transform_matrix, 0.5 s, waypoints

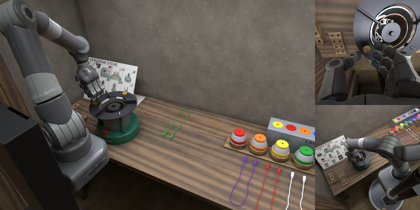R 414 295 1060, 0 -2 -100, -1 -100 2, 30, tips 0 -28 176, 30 25 178, 0 26 178, -30 25 178. Base. Camera -260 -678 1764, 64 50 -58, 57 -82 -8
matrix: 1.000 -0.011 0.003 0.414 -0.011 -1.000 -0.019 0.295 0.003 0.019 -1.000 1.060; gripper: 0.030; thumb: 0.000 -0.028 0.176; index: 0.030 0.025 0.178; middle: 0.000 0.026 0.178; ring: -0.030 0.025 0.178
base: 0.000 0.000 0.000

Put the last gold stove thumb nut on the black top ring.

matrix: 1.000 -0.011 0.001 0.414 -0.011 -1.000 -0.020 0.295 0.002 0.020 -1.000 1.074
